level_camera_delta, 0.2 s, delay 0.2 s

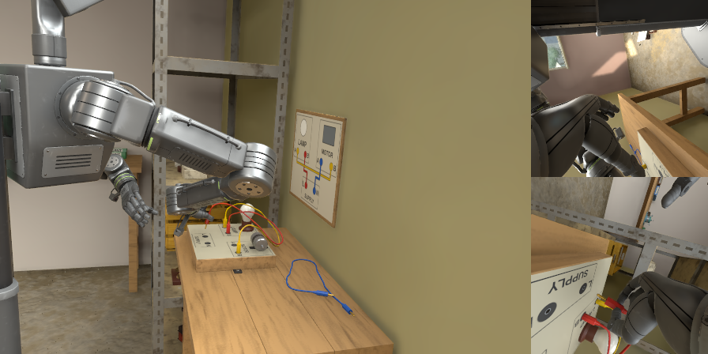R -142 395 1185, 71 48 52, -59 0 81, 1, tips 16 29 90, 16 48 91, 6 38 52, -8 36 47, -18 35 43. L -306 379 1099, 81 58 -6, 7 0 100, 81, tips 13 10 103, 18 -89 104, 3 -90 105, -11 -90 102, -24 -88 86. Base. Camera 492, 1 21 98, 100 -7 0

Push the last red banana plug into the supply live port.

R498515499500500500499t500506498i500494497m500499501r500500500l500500500 L500500500 B500500500
